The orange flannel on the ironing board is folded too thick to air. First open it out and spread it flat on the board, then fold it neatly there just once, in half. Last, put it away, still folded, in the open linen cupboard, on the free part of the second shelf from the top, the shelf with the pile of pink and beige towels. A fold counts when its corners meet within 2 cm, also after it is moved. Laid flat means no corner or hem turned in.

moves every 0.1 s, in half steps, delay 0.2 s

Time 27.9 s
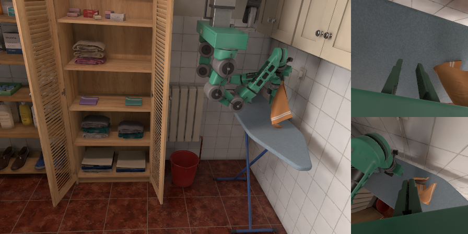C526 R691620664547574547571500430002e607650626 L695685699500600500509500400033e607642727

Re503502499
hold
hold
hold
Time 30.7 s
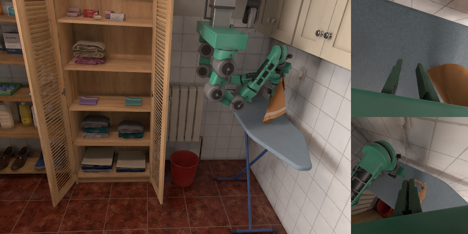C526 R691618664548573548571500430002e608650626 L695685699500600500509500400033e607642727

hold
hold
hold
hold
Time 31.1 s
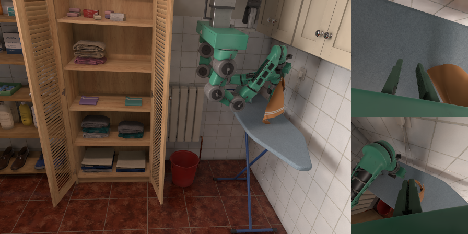C526 R691618664548573548571500430002e608650626 L695685699500600500509500400033e607642727

hold
hold
hold
hold
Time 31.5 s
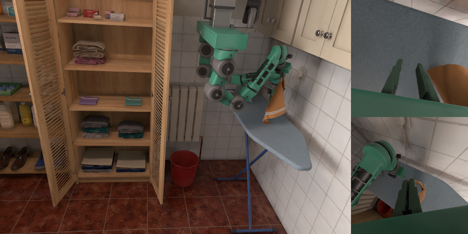C526 R691618664548573548571500430002e608650626 L695685699500600500509500400033e607642727

hold
hold
hold
hold
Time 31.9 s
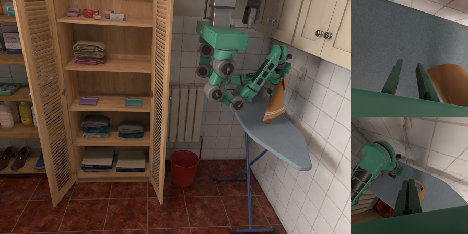C526 R691618664548573548571500430002e608650626 L695685699500600500509500400033e607642727

hold
hold
hold
hold
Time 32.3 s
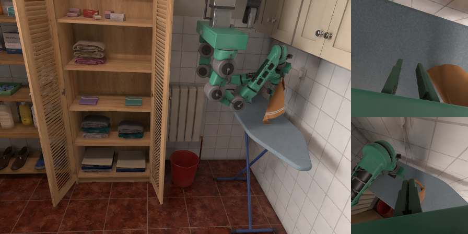C526 R691618664548573548571500430002e608650626 L695685699500600500509500400033e607642727

hold
hold
hold
hold
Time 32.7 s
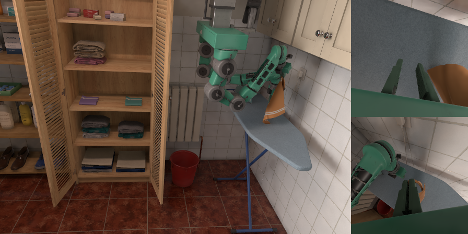C526 R691618664548573548571500430002e608650626 L695685699500600500509500400033e607642727

hold
hold
hold
hold
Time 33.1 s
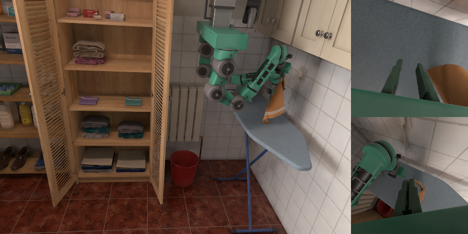C526 R691618664548573548571500430002e608650626 L695685699500600500509500400033e607642727

hold
hold
hold
hold
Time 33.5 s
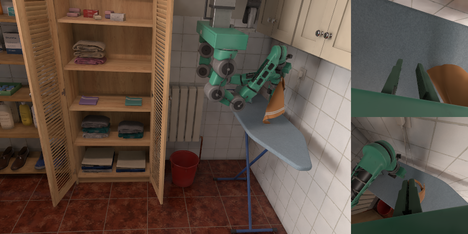C526 R691618664548573548571500430002e608650626 L695685699500600500509500400033e607642727

hold
R504498510503498499500 L501498513500500500503
R509494521 L500496530
R515488538503496497500 L502496559
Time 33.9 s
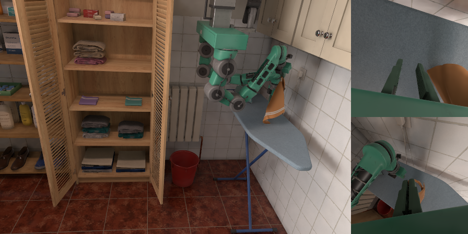C526 R691618665548573549572500430002e609651626 L695685699500600500509500400033e607642727

R520482551503494497500 L502494581502498501500
R524482564504494495500 L503492594
R528482570505494493500 L502492596
R529486572507494494500 L503492588
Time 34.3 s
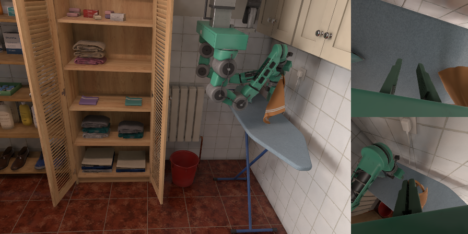C526 R695615675547571552574500433002e614649629 L696684715500600500510500400036e605643732

R528490570506494496500 L505494573
R521496558504496495500 L506494559
R512504544504496495500 L504496547
R493518517 L503498536
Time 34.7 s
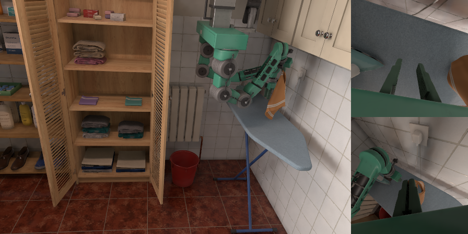C526 R700613690548568556576500436002e619648635 L696682731500600500510500400036e605643737

R476532486503498499500 L504500523
R459546457 L503500514
R451552441499500502500
R447558435497502501500
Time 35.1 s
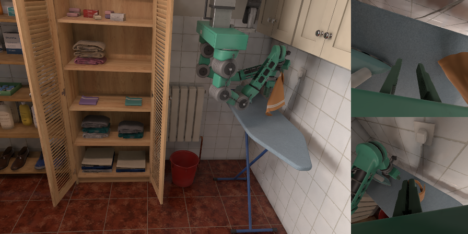C526 R696619688548566558577500436002e613654632 L697682737500600500510500400036e606643738

R448562438497504503500 L502502496
R448568438496506505500 L502502494
R450570438496508505500 L503502493
R451572439495512507500 L503504488
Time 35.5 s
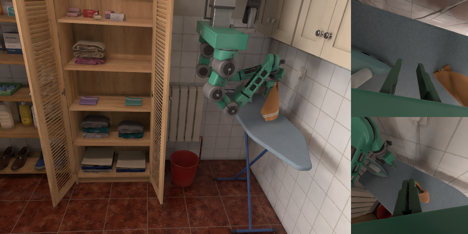C526 R685632675549567556575500434002e595662625 L697682737500600500510500400036e606643738

R451574439492516510500 L503504482
R453578440488520513500 L504506474
R455580441488522513500 L506506470
R455580441489524515500 L507506466
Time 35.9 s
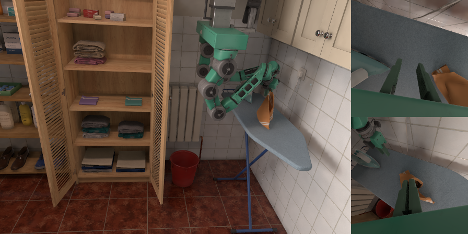C526 R674650660551574545566501425002e574666620 L698683732500600500510501400036e607643737

R453580440489526515500 L506506464
R456580443489528515500e411476485 L508508460
R456584445489528517500 L508510454
R457584446491528518500 L508510449
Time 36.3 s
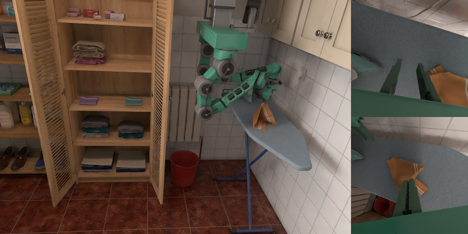C526 R664667648549582529550501413002e554663617 L700685724500600501510501400036e608642735

R457586446491528518500 L507510447
R458584448493526517500 L508510445
R461586454494524515500 L508510445
R467582460495522513500 L507508447
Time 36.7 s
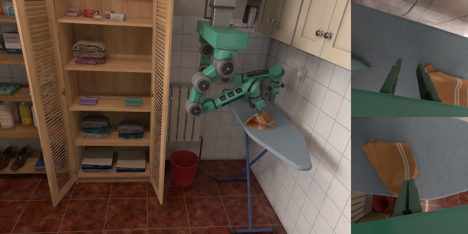C526 R656683638543589517534501406002e540658616 L701687714500600501510501400036e610642731

R471572466495518511500 L504508454
R479552476497512507500 L503506467
R487534484498508506500 L502502479
R495516491 L502502490
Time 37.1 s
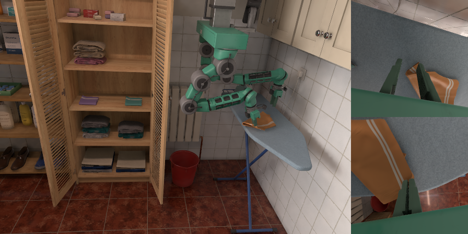C526 R650698631537592509522500402002e533655617 L702689704500600501510501400036e612641728

hold
R500500500
hold
L499500497
R501492498500502500500 L498498488500504500500
R499484491500506500500 L495498474500510500500
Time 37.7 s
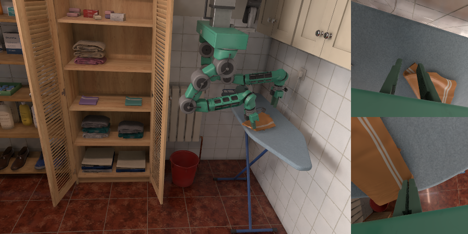C526 R649701630536593508520500402002e533654618 L703689703500600501510501400036e613641727

R499472482499510502500 L493496449498518499500
R498462478501516503500 L488496428497524501500
R500454470500520504500 L485496414499530502500
R498454462500522504500 L483496409500534500500
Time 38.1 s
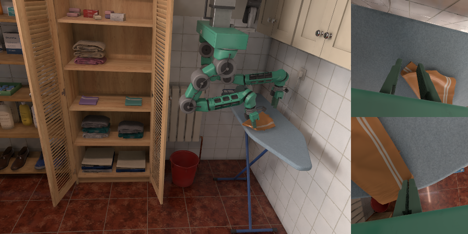C526 R649696627536593506515500401002e533655619 L701688695500600500500500400036e613640724

R496456457498524506500 L483496411498534499500
R495462455500526506500 L480500416500534500500
R498466452500528506500 L481502419500536500500
R497470449500528506500 L481502421498536499500
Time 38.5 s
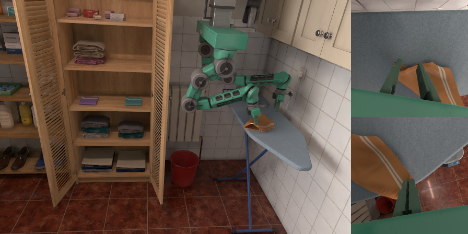C526 R648687619534594500498500400002e538656624 L698688676500600500476500403036e614639716

R498474447500530504500 L482506428498534499500
R498480447501532503500 L482508432500532500500
R502484449499532502500 L485508437500530500500
R502486453499528502500 L488506445498526499500
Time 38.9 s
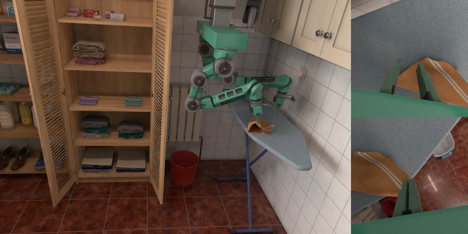C526 R648680607529595493474501403002e545657629 L693689658500600500449500414036e615637710

R501492466500520500500 L492508462500518500500
R499496480498514499500 L494506478500512500500
R499498491 L497502490
hold
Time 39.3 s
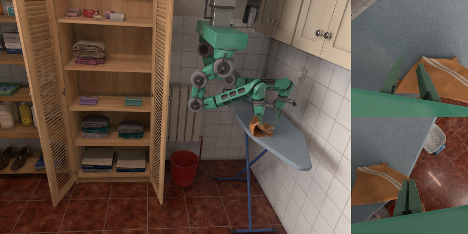C526 R648678600527596489460501408002e549658631 L692690650500600500438500422036e616636705

hold
hold
hold
L490506498499506502497
L478514495497512503500
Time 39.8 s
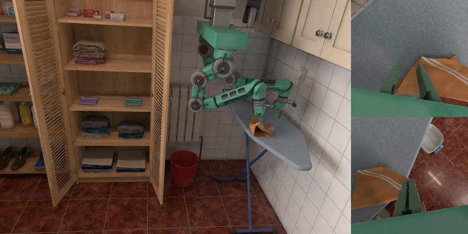C526 R648678599527595487459500409002e549658631 L691690649500600500436500423036e616636705

L463526491493522506500
L452534491493528508500
L451538488494528508500
L455538488495524507500
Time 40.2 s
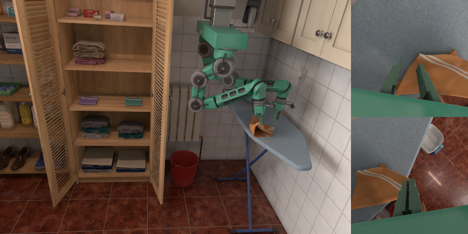C526 R648678599527595488459500409002e549658631 L686694648496600496428495431034e612641707

L470530490496514505500
L484522496
L497510497
L498504499500502500500
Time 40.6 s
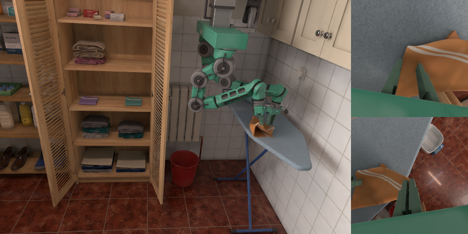C526 R648678599527595488459500409002e549658631 L677701646492599494419490442033e609644708

L500500500
L500500500500500500500
hold
hold
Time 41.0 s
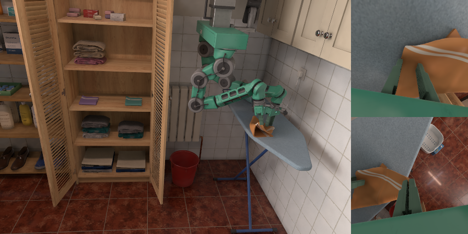C526 R648678599527595488459500409002e549658631 L677702645492599494419490443033e609644708

L500502500
L502504501
L502506501
L500506500
L500508500
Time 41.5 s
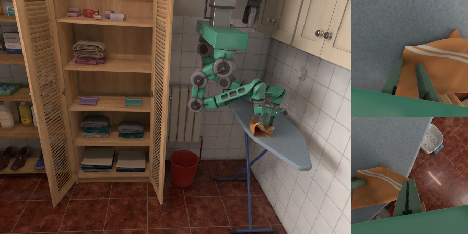C526 R648678599527595488459500409002e549658631 L677703646492599494419490442033e609644708

L500508500
L500508500
L500506500
L500508500
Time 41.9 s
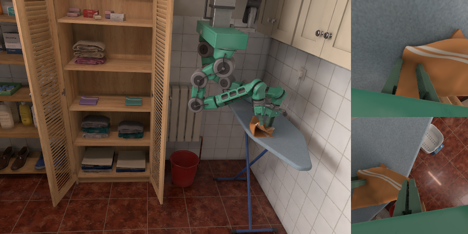C526 R648678599527595488459500409002e549658631 L677705646492599494419490442033e609645708

L500510500500500500490
L500500500
L502500501
hold
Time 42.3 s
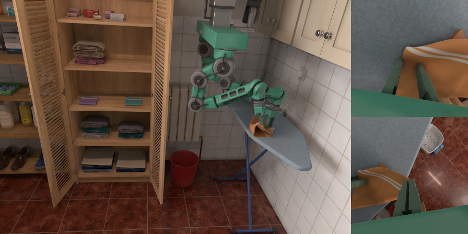C526 R648678599527595488459500409002e549658631 L678705646492599494419490442033e609645708

hold
hold
hold
L500504500500500500490
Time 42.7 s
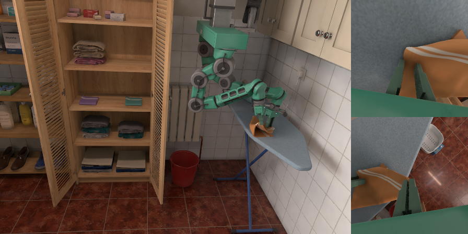C526 R648678599527595488459500409002e549658631 L678705646492599494419490442023e609645708

L500506500500500500490
L498506499500500500491
L496504498500500500493
L498504499500500500495
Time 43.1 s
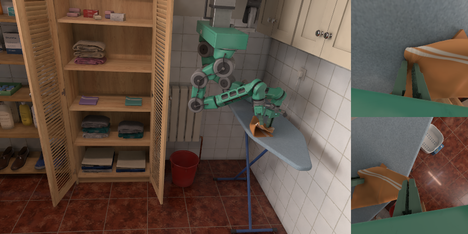C526 R648678599527595488459500409002e549658631 L678706646492599494419490442007e609645708

L500502500
hold
hold
L500502500500500500490
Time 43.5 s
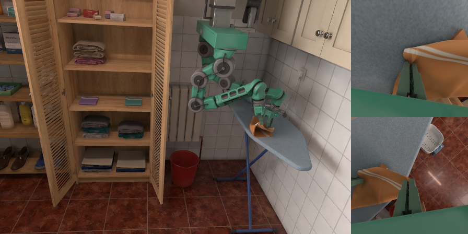C526 R648678599527595488459500409002e549658631 L677706645492599494419490442004e609645708

R502500501 L500498500498500499500
R504502500 L503490499497500497500
R509506499 L505480498492498493500
R515510500 L509466493487498490500
